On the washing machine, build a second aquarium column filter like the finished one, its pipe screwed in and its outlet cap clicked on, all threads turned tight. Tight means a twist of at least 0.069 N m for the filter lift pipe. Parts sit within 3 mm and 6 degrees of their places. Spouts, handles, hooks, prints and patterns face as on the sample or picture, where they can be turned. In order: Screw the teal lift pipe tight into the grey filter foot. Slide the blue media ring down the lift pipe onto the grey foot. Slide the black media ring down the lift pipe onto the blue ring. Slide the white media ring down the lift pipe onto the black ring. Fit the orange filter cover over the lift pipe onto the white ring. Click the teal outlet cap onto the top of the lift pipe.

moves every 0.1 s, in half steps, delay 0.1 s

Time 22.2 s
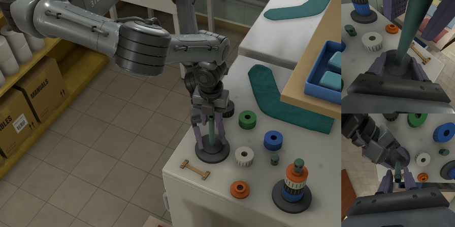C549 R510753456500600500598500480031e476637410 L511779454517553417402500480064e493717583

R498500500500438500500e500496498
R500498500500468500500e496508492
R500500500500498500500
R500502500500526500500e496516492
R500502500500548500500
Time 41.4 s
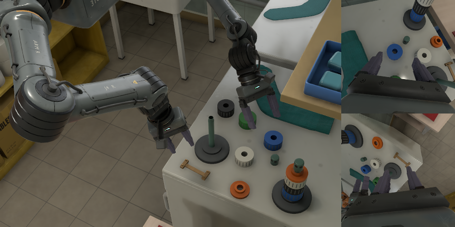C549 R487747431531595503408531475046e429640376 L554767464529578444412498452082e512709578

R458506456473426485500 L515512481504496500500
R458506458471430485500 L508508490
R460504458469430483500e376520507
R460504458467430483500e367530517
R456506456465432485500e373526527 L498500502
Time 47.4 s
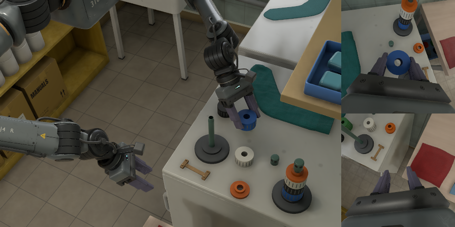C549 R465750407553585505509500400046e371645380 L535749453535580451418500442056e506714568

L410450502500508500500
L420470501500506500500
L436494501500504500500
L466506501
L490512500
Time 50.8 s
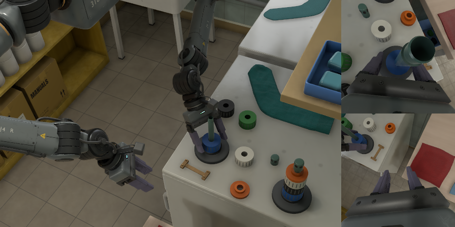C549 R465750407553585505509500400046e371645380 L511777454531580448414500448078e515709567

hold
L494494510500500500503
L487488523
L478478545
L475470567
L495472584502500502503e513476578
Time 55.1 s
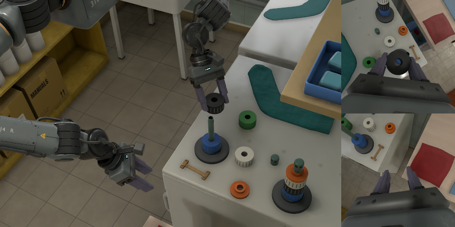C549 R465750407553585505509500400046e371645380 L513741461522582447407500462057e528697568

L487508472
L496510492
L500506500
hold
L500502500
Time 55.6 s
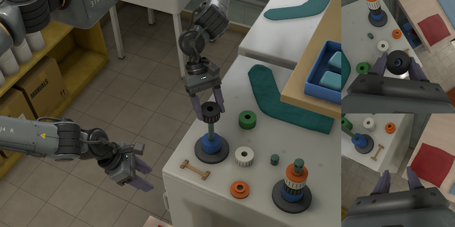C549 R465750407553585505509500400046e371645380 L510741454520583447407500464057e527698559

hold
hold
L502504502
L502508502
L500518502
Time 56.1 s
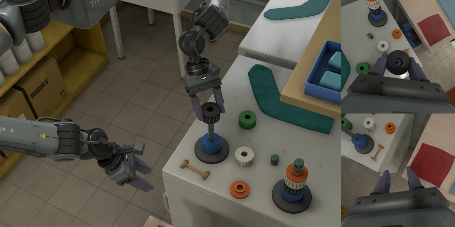C549 R465750407553585505509500400046e371645380 L510742454520582447407500464057e527698560

L500530500
L500544500498500500500
L498556500
L500574500
L500586500
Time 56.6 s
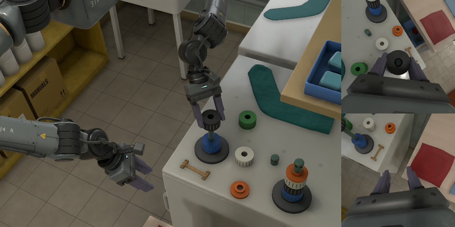C549 R465750407553585505509500400046e371645380 L510752454520582447407500464057e528698564

L500574500
L500552500
L500530500
L500514500
L500504500
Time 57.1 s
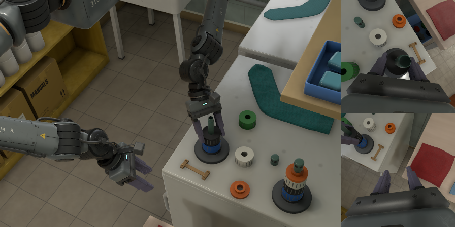C549 R465750407553585505509500400046e371645380 L510769454520582447407500464057e527699564

hold
hold
L500500500500500500521
hold
hold
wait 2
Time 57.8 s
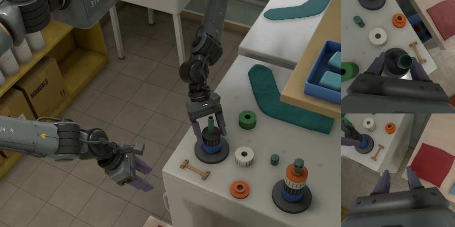C549 R465750407553585505509500400046e371645380 L511769454520582447407500464074e527699564

hold
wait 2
L494494510500502500500
L491486526502504500503
L496474548502510500500
L508462562502514502500
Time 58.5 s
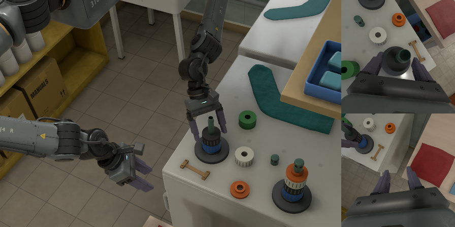C549 R465750407553585505509500400046e371645380 L509768456520582447406500466078e528698567

L542460556504518502500
L575464535504520500500
L592476504502520500500
L593494478502520502500
L570518445504520502500
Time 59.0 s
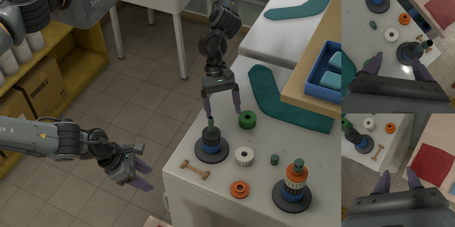C549 R465750407553585505509500400046e371645380 L523758467510584446402501482081e535687579

L543534420502518500500
L519544415502516500500
L505544426500514500500
L500532446500510500500
L499520468
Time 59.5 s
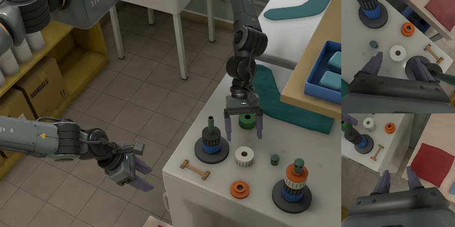C549 R465750407553585505509500400046e371645380 L534767448500585447400500499081e536688558

L499508486500502498500
L500504496
hold
hold
L500512498
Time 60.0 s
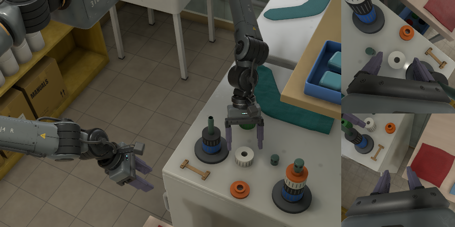C549 R465750407553585505509500400046e371645380 L534770444499585447400500501081e535688553

L500528496
L500544494
L500550492500500500471
L498546494
L500532496
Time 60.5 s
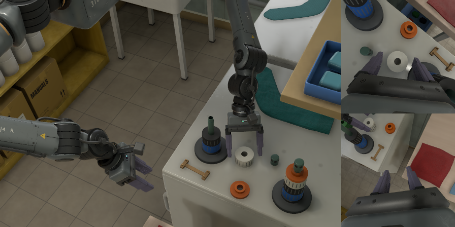C549 R465750407553585505509500400046e371645380 L534779443499585447400500501081e532691549

L502516498
hold
hold
hold
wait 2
L498488500500496500500
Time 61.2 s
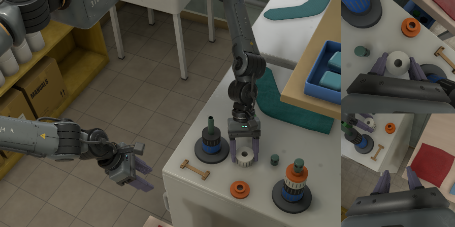C549 R465750407553585505509500400046e371645380 L534783442499585447400500501057e530693547

L500466500500492500500
L502434500502486500500
L504410502502482500500
L494398504502478502500
L482398509500476502500
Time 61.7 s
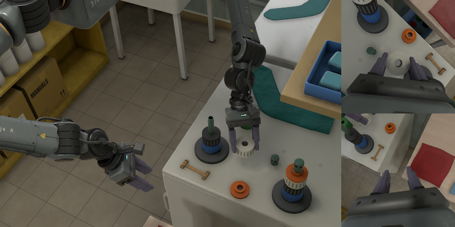C549 R465750407553585505509500400046e371645380 L534767442506585448401500489057e534690551

L465404517500476500500e507496516
L447414526500476500500
L431428533500476500500
L425440535500476500500
L429460531500478500500
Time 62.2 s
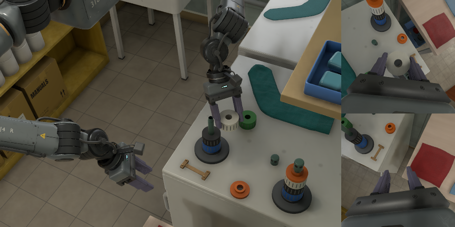C549 R465750407553585505509500400046e371645380 L521743449517585450406500467057e536688555

L441482526500482500500
L465502515500490500500
L486514505
hold
hold
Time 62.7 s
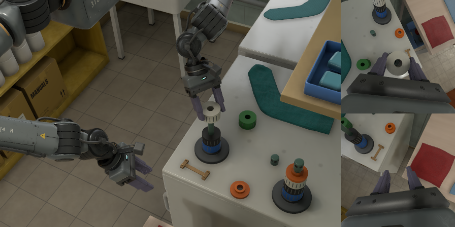C549 R465750407553585505509500400046e371645380 L511741454523585452410500457057e532692552

hold
L500506502
L500512502
L500522500
L500532500
L500548500
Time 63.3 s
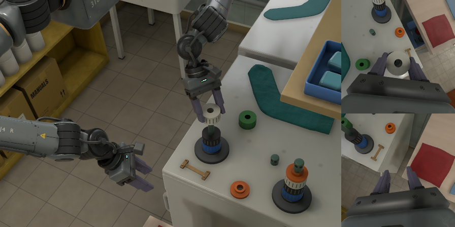C549 R465750407553585505509500400046e371645380 L511744454523585452410500457057e532693553

L500560502
L500562502
L500556500
L500538500
L500518500
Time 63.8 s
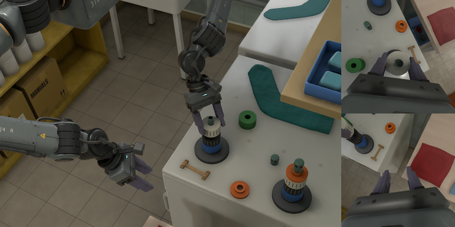C549 R465750407553585505509500400046e371645380 L511759454523585452410500457057e532694557

hold
hold
hold
L500502500500500500521
hold
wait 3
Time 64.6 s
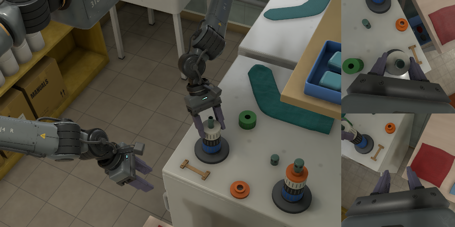C549 R465750407553585505509500400046e371645380 L511761454523585452410500457059e532694558

hold
hold
hold
L500486498
L504470492500504500500
L517466463500510500500
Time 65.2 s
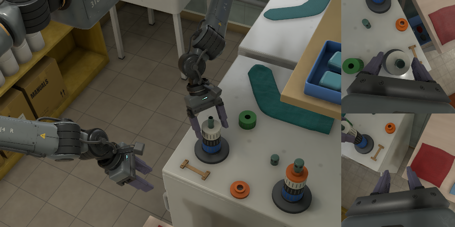C549 R465750407553585505509500400046e371645380 L511760454523585452410500457078e532694557

L531472433498512500500
L541492412498514500500
L542512406498512500500
L542524406498512500500
L542532408498512498500
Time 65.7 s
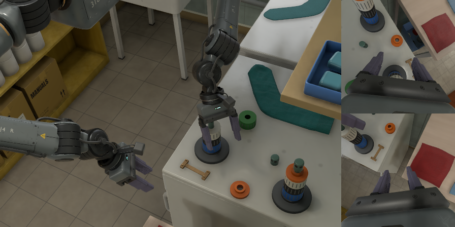C549 R465750407553585505509500400046e371645380 L519756435518584449406500467078e532689544

L539544418498512498500
L529554435498512498500
L517552463498510498500
L506538488498506500500
L502522500
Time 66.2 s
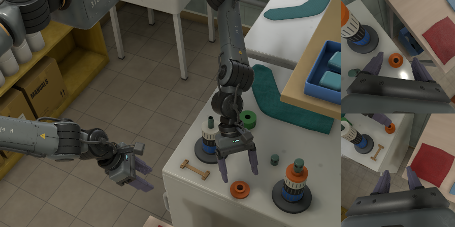C549 R465750407553585504509500400046e371645380 L528768416513583446403500477078e526687526

hold
hold
hold
L502514498
L502528496
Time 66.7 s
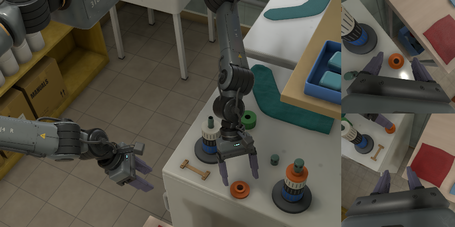C549 R465750407553585505509500400046e371645380 L528771416512583446402500478078e525688526

L500542494
L500550492500500500474
L500546492
L502532494
L502516498
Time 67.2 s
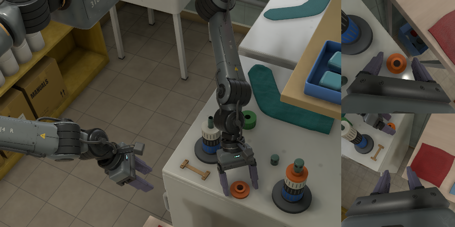C549 R465750407553585505509500400046e371645380 L528782414512583446402500479078e518690520

hold
hold
L500500500
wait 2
L500488500
L500470500500498500500
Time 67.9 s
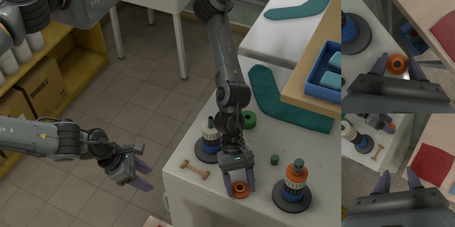C549 R465750407553585505509500400046e371645380 L529784414512583446402500478057e517691519

L502442502500496500500
L498418506500494500500
L491410524500492500500
L480412545500492500500e542494560
L471424565502494500500
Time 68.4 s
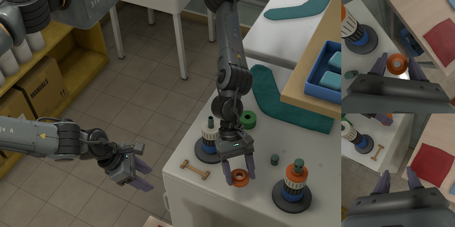C549 R465750407553585505509500400046e371645381 L528766416514583446403500474057e526687527

L465436575502494500500
L463442582500494500500
L461442582500492502500
L461442582500492502500
L463446580502494500500
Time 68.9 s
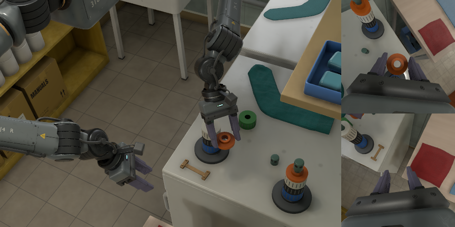C549 R465750407553585505509500400046e371645380 L518747436518583447405500468057e534688546

L467470569502494500500
L474494553
L483510531
L494514510
hold
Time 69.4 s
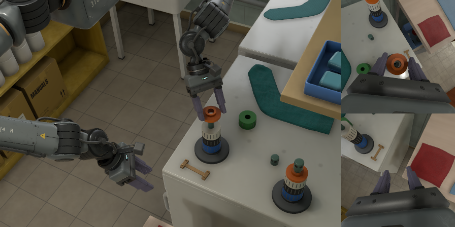C549 R465750407553585505509500400046e371645380 L511740453520583448407500464057e535689555

L500504500500498500500
hold
L500500500
hold
hold
hold
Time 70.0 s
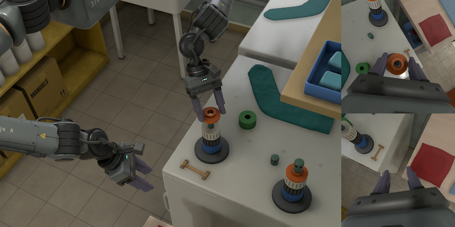C549 R465750407553585505509500400046e371645380 L511742453521583448407500463057e535690555

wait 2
L502504500
L502512500
L500524500
L500532500
L500542500
L500544500
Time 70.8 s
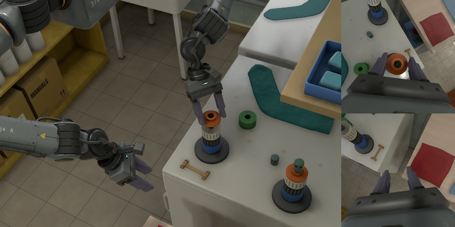C549 R465750407553585505509500400046e371645380 L511746453521583448407500463057e534690557

L500532500
L500516500
hold
hold
hold
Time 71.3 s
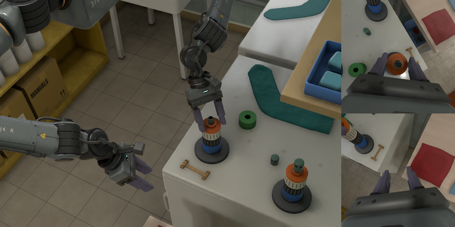C549 R465750407553585505509500400046e371645380 L511753453521583448407500463057e534691559

L500502500500500500519
hold
hold
hold
hold
hold
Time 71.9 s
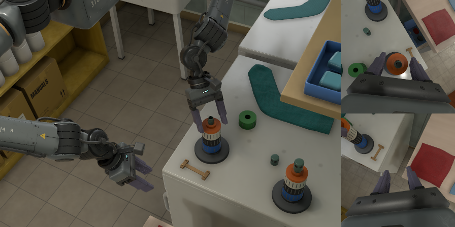C549 R465750407553585505509500400046e371645380 L511754453521583448407500463074e534691559

hold
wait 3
L500486500500500500471
L506472500
L530468493502500502500
L557472484504498502500
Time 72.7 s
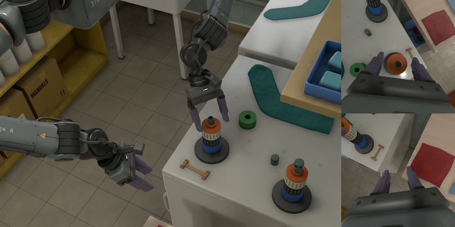C549 R465750407553585505509500400046e371645380 L512751453521583448407500463076e534691559

L581496479504496502500
L595522474504496502500
L599534476504496502500
L599532474504496502500
L597534474504496502500
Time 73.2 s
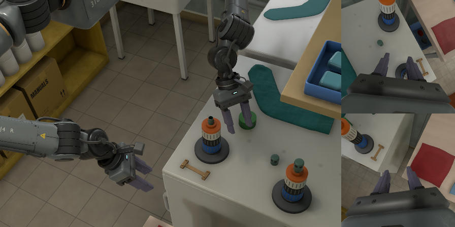C549 R465750407553585505509500400046e371645380 L534752447521585452408500460047e537686555

L595540476504496502500
L575554481504496502500
L553562486504496502500
L526554495
L508538500502498500500
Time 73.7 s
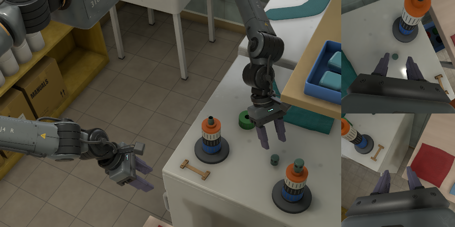C549 R465750407553585505509500400046e371645380 L556765441520588456410499457047e536684544

L500520502
hold
hold
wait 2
L498500500
L498502500
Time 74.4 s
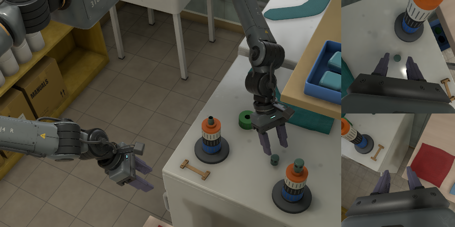C549 R465750407553585505509500400046e371645380 L557770441520588457410500456047e534686543

hold
hold
hold
L500512498
L502528496
L502544494
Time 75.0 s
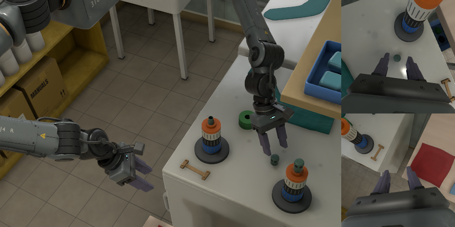C549 R465750407553585505509500400046e371645380 L557771441521588457410500456047e534686542

L502550494500500500468
L502546496
L502534496
L502516498
L500504500
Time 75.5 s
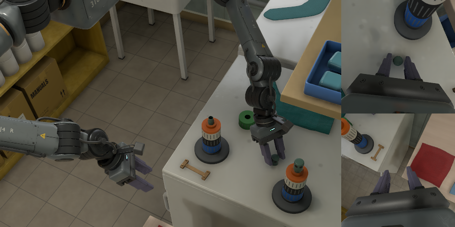C549 R465750407553585505509500400046e371645380 L557783439520588458410500456029e529689536

hold
hold
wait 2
L500486502500498500500
L498468502500496500500
L484442505500494500500
